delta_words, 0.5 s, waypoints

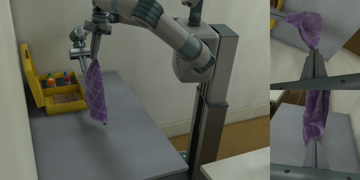R -237 755 1458, 29 66 -69, -92 -1 -39, 2. L -179 581 1331, -14 96 -25, 88 1 -48, 2. Base. Camera 1045, 2 49 87, 100 -4 0

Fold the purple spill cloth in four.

R left 1 up 28 away 5 tipaway 19 cw 1 tipleft 8 open 1 L right 14 down 36 near 40 tipaway 7 ccw 14 tipright 3 open 1 B500500500
